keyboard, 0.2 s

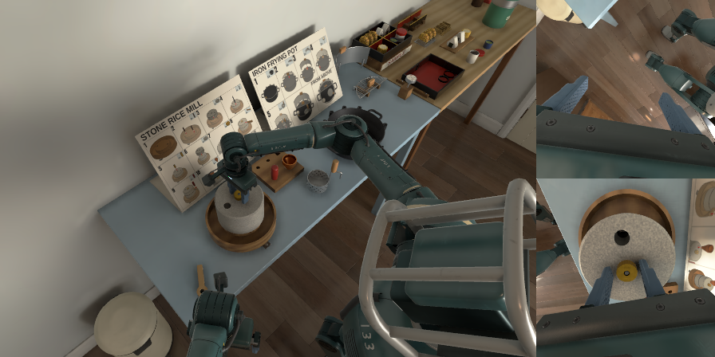R -78 870 596, 0 100 0, -73 0 68, 41. L -79 799 172, 0 100 -1, 99 0 -14, 110. Base. Camera 1032, 1 80 60, 100 -1 0

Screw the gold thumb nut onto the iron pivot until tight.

R> q25
